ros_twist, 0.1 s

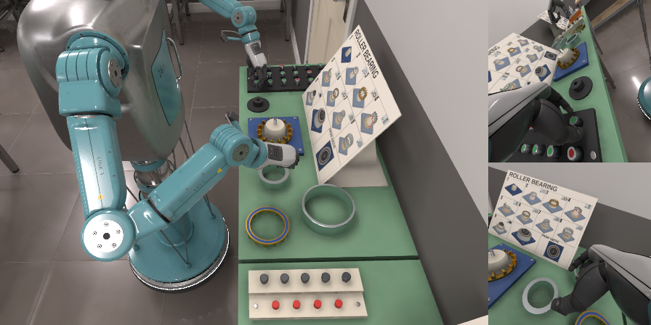R 419 -226 975, 0 42 -91, 100 0 0, 42, tips 15 7 124, 15 86 125, 7 44 74. L 379 262 886, 0 0 -100, -50 87 0, 19, tips 15 -23 124, 15 -71 125, 7 -43 74. Base. Camera 357 -808 1637, -3 67 -75, 100 0 -4

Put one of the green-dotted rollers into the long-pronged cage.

right_twist: {linear: {x: 0.000, y: 0.000, z: 0.000}, angular: {x: 0.00, y: 0.00, z: 0.00}}
right_gripper: {position: 0.042}
right_thumb: {thumb_x: 0.000, thumb_y: 0.000, thumb_z: 0.000}
right_index: {index_x: 0.000, index_y: 0.000, index_z: 0.000}
right_middle: {middle_x: 0.000, middle_y: 0.000, middle_z: 0.000}
left_twist: {linear: {x: 0.000, y: 0.000, z: 0.000}, angular: {x: 0.00, y: 0.00, z: 0.00}}
left_gripper: {position: 0.013}
left_thumb: {thumb_x: 0.000, thumb_y: -0.013, thumb_z: 0.000}
left_index: {index_x: 0.000, index_y: 0.012, index_z: 0.000}
left_middle: {middle_x: 0.000, middle_y: 0.000, middle_z: 0.000}
cmd_vel: {linear: {x: 0.000, y: 0.000}, angular: {z: 0.00}}
